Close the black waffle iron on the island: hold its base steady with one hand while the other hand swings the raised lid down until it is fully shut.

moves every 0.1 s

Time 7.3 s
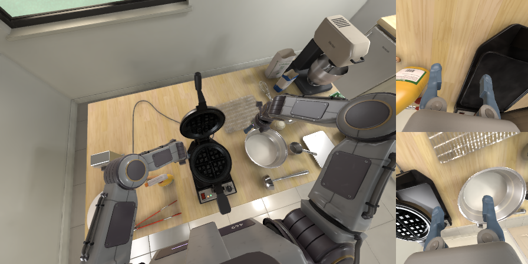C569 R569659312500600500596500527072e580556274 L476696282500600500596500527072e451593256

hold
L500500501 B499500500
L499500503 B497500500
L498500506 B494500500
L497500509 B492500500
L497500512 B489500500
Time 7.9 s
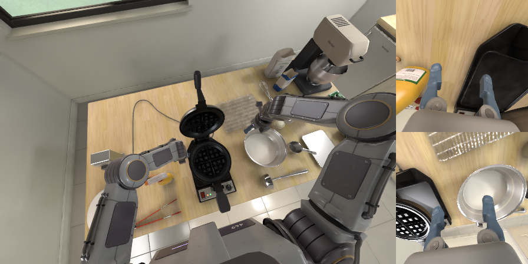C569 R572656312500600500596500528072e583554275 L478694283500600500596500528072e455591255

L496500515 B487500500
L495500516 B486500500
L494500518 B485500500
L494500519 B485500500
L495500518 B486500500
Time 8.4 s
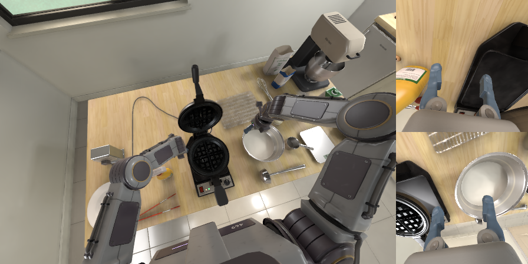C569 R572659312500600500596500529072e583557275 L476697289500600500596500529072e457597254

L495500518 B487500500
L496500516 B488500500
L497500513 B490500500
L497500510 B492500500
L498499508 B495500500
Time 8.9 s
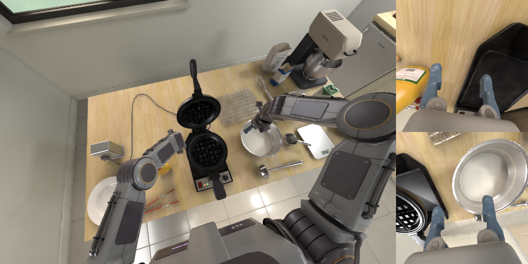C569 R572656314500600500596500528072e583554276 L475693298500600500596500528072e459597256

L499500504
hold
hold
hold
hold
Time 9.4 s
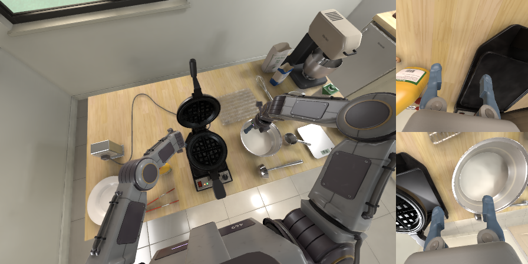C568 R566654311500600500596500528072e577552274 L469692296500600500596500528072e454596253

R499501496501498501500 L496494502499497496500
R498502492503496503500 L492488504498493492500
R496504487504493505500 L487479506496489488500
R494505483505491507500 L485474507495486484500
R493505481506490508500 L484469509495485482500
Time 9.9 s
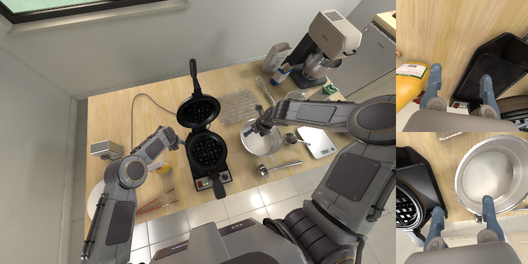C568 R565656307494600504593504536072e581551272 L465685298514599497591488540072e447592254

R493505480506490508500 L484467509495484481500
R492505480506490508500 L485465510495484481500
R492506480506490507500 L486464510494483481500
R491506480507489507500 L488464510494483481500
R492506480507489507500 L490463510494483481500
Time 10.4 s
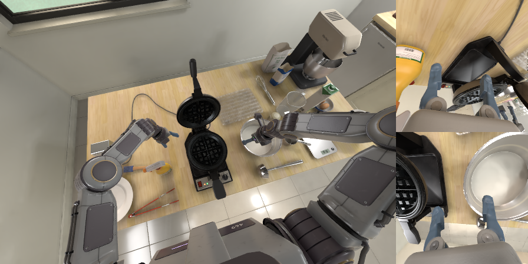C568 R562658299483598512586509550072e588552267 L459671302541591496573470561072e432587252

R491506481506489508500 L492462510495484481500
R491506481506490508500 L493461510495484481500
R491507481506490508500 L495461510495484481500
R490507481506490508500 L497460510494483480500
R490507481506489508500 L500460511494483480500
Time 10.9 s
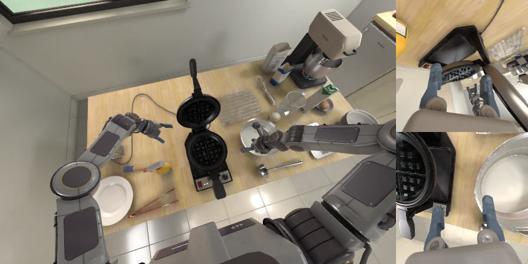C568 R558661291470594517577513563072e596555264 L457655306564577502547459578072e422585248

R490507481506489508480 L502459511495483481480
R490507481507490508500 L505459512495484481500
R490507480507490508500 L507459512495484481500
R490508480506490507500 L509460512494484480500
R489509480506489507500 L510461512494483481500
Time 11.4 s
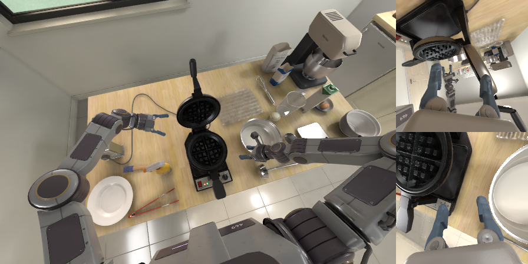C568 R554664283457588520565515575052e603561261 L459638311580558514515457589069e414585244

R489509481506489507500 L512461512495483481500
R489509481506490508500 L514461513495483481500
R489509481506490508500 L515462513495483480500
R489510481507490508500 L516463514495484480500
R489510481507489508500e515528488 L517465515495484481500
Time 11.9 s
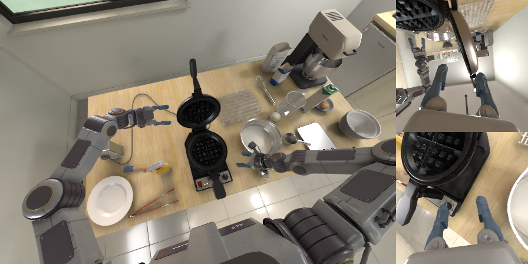C568 R549668275445581520551514585052e608569258 L465622317588537531483464592052e408589239

R488511481507490508500 L517466515495483481500
R488511481506489508500 L518467515495483481500
R488512480506489508500 L517468516495483480500
R488512481506489507500 L518469517495483480500e503521498
R489513481506490507500e508528487 L518470517495483481500e506522500
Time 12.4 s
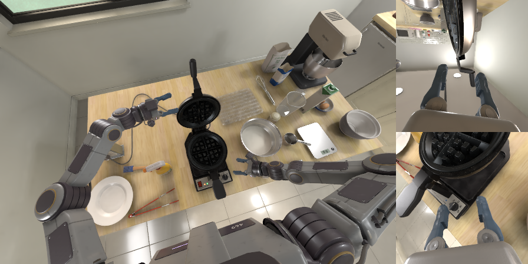C568 R544673267433573517535510593052e614581252 L473609323585516549454480586052e407596237

R490513481506490507500e502524497 L518472517495483481500e506516500
R490514481506490507500e494521509 L518473518495483481500e512520504
R489515481507490508500 L518474519495483481500
R489516481506490508500 L518475520495483481500
R489515481506490508500 L516478519495484482500
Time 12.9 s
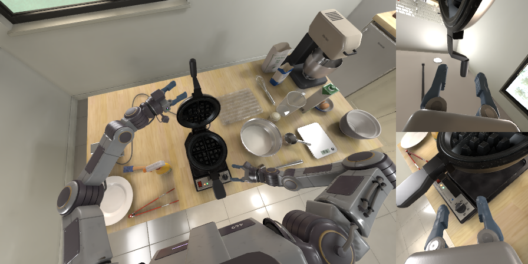C568 R539679260424564513521504598052e612590255 L480597331573499568432502573052e412603239

R490514482505491507500 L515481518496486483500
R492512485504492506500 L512485515496488486500
R494510488503494504500 L510489512497490489500
R496506492 L506493508
hold
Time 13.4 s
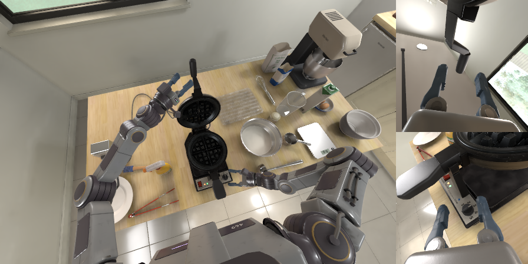C568 R536683254419558509511501599052e607598260 L484592336562491578424517563052e419607242

hold
R500501500501500500500 L501500500
hold
hold
hold
R487504501 L507499509
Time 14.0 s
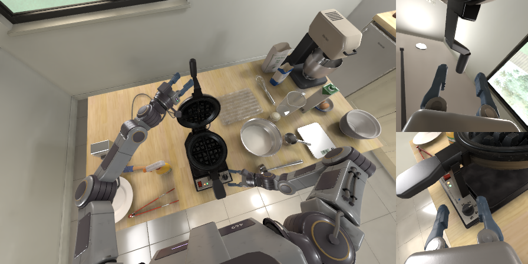C568 R536683254419558509511500599052e606599261 L484592337562491578424517562052e419607242

R474509502 L514498518
R463513504 L520496526500499500500
R460514504 L521496528
R465512503 L519497525
R471510502499500500460 L516498520500500500466
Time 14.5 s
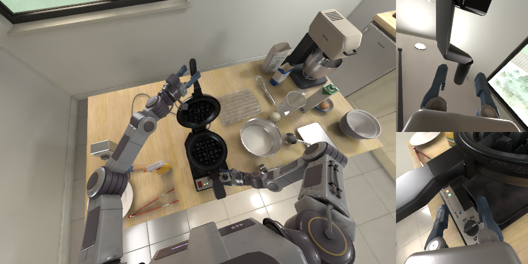C568 R523688255419557509511500599052e597607267 L491591346561491578423517562052e430603248

R480507502500500500460 L511498514
R487504501500500500460 L507499509
R494502501
R497501500500500500460 L502500502
R499500500500500500463
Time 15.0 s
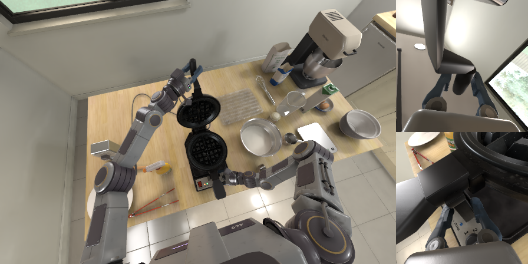C568 R518690256419557510511500599029e592610269 L494590350562491578424517562027e435600251

R500500499
hold
hold
hold
hold
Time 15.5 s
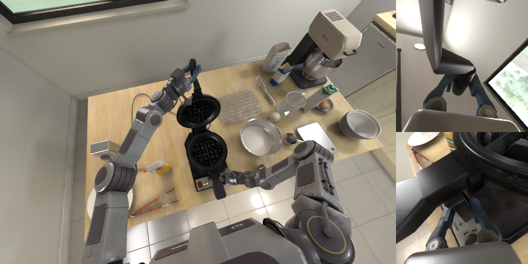C568 R518690256419557509511499599027e592610269 L494590350561491578423517562018e436600251

L502497492502501500500
L505494483505503501500
L508491471510506502500
L512489461513508503500
L514489452516511504500
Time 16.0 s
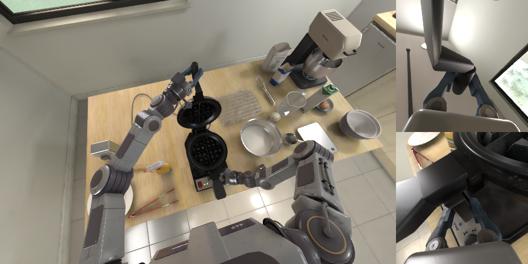C568 R518690256419557509510499599026e592610269 L496588342565486574426510567018e430603248

L517490446518513504500
L517493442519514505500e478515484
L518496441519515506500
L518499441519515507500
L518502441519515508500
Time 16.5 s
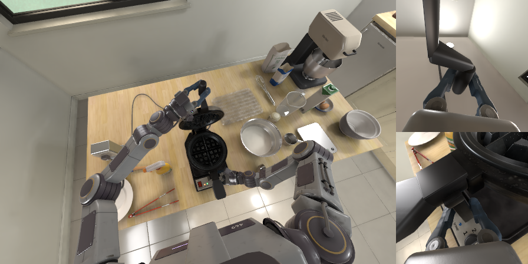C568 R518690256419557509510499599026e592610269 L503585319579474556440486579018e421609242

L517506441518515508500
L517509442518515509500
L517513442518514510500
L517516443518514511500e487501490
L516520443518513512500
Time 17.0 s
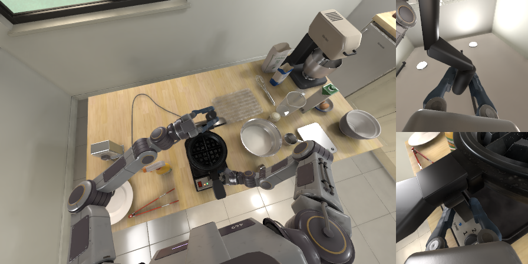C568 R518690256419557509510499599026e592610269 L510589296591474532459459581018e414609237

L516523445518513512500
L515528445518512512500
L515531447518511513500
L514535448518510513500
L514539449518509514500
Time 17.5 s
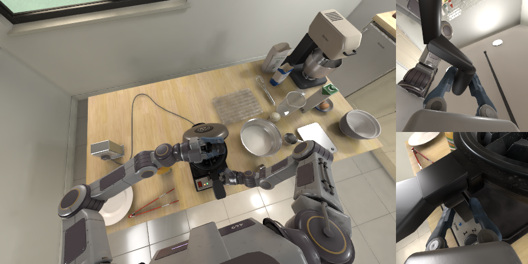C568 R518690256419557509510499599026e592610269 L516600273598486512481434572018e410609234

L514543450519508514500
L513547452520507514500e499506496
L512551454521506513500
L511555457521504512500
L510558460522503510500
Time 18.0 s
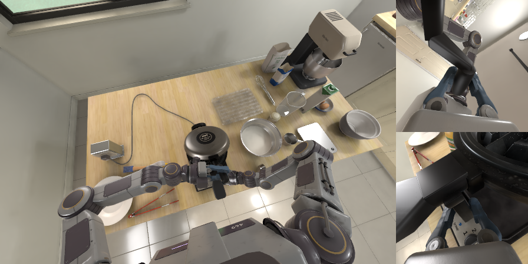C568 R518690256419557509510499599026e592610269 L522619254600502502501414551018e409611232

L509561464522502509500
L508563468523501508500
L507564472523501508500e510527487
L505561477521500507500
L504556482519500506500
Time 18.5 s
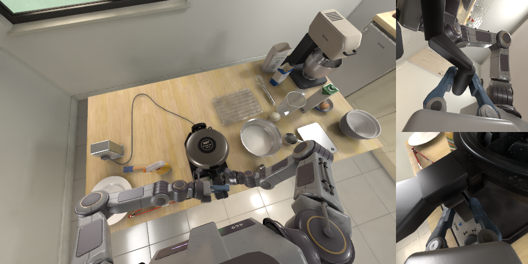C568 R518690256419558509510499599026e592610269 L525644241599512503511403522018e413621228

L503547487515500505500
L502537491512501504500
L501526494508501503500
L500517497506500502500
hold
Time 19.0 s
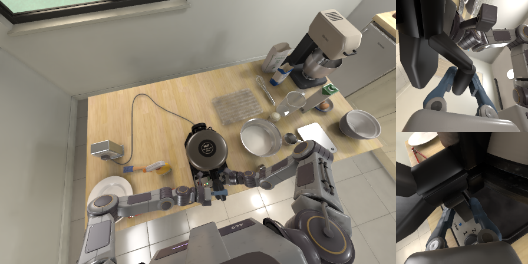C568 R518690256419558509510499599026e592610269 L526659238598517505516401505018e416627225

hold
hold
hold
R500500499499501500522 L499502499500500501519
hold
hold
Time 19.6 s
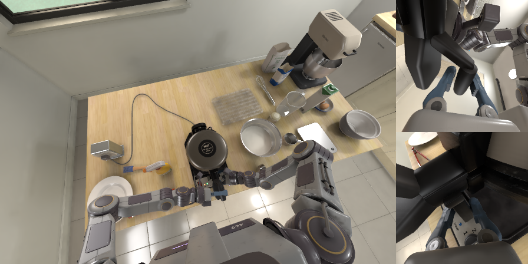C568 R518690256419558509510500599029e592610269 L526660237598517506517402503026e416627225

hold
hold
hold
hold
hold
R505498499 L495499500
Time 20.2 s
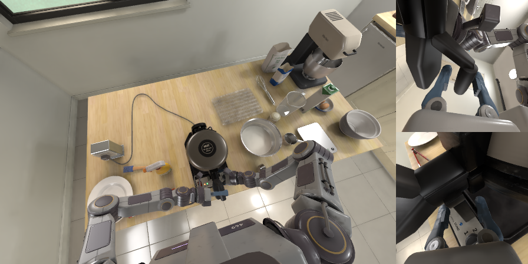C568 R518690256419558509511500599048e592610269 L526660238598517506517402503038e416627225

R515494498 L485496499
R528490497e524484489 L472492498
R540487496 L460489497
R548484495500500500524 L453486497500500500534
R553483494 L449484496e461471475
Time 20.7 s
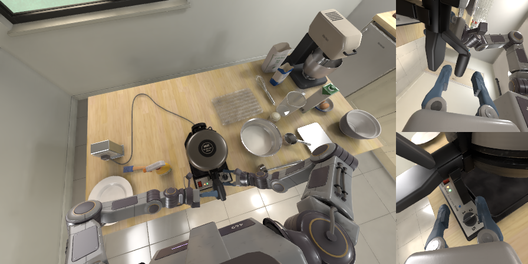C568 R532685255419558509511500599048e601603264 L512656237598518506517402504038e406620221

R555483494 L448483496e462469471
R555483494 L448482496e466468468
R552484493500500501500e529468465 L451482496
R548486493e515474481 L455483496
R538489494e505480496 L464487496
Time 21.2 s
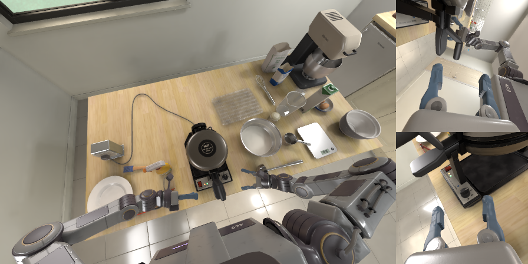C568 R553679252419558509511500599072e614590251 L492649235598518507518402504071e392607209

R525493497 L478491498
L490496499
hold
hold
hold
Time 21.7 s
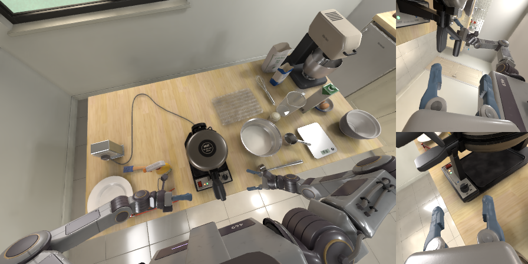C568 R558677252419557509511500599072e614586252 L488648235598517506517402504072e390604204

hold
hold
hold
hold
hold
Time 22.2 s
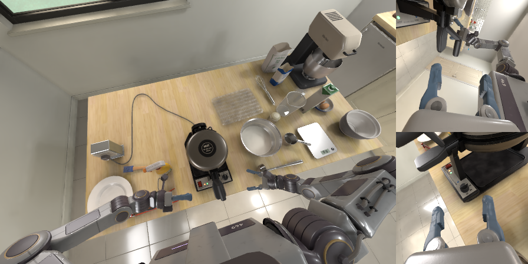C568 R558677252419557509511500599072e614586252 L488648235598517506517402503072e390604204

done
